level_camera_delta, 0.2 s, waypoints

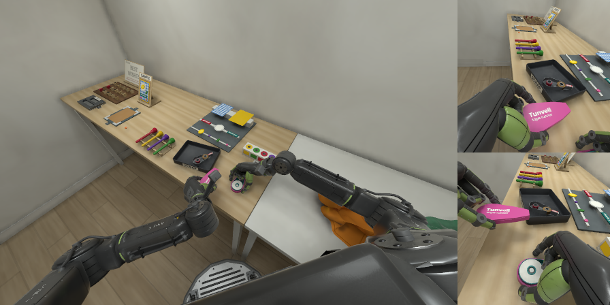R 35 576 337, -37 88 -30, -63 0 77, 37, tips 15 11 124, 15 84 125, 6 43 72, -10 41 62, -22 39 56. L -83 521 312, 34 73 60, 87 -1 -49, 31, tips 16 -15 124, 16 -77 126, 6 -45 62, -10 -43 56, -22 -41 51. Base. Camera 1398, 0 75 67, 100 0 0

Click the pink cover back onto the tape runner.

R501492500500500500499t500500500i500499500m500500502r500499502l501500503 L500500500500500500485t501476495i502524495m500500500r500500500l500500500 B500500500
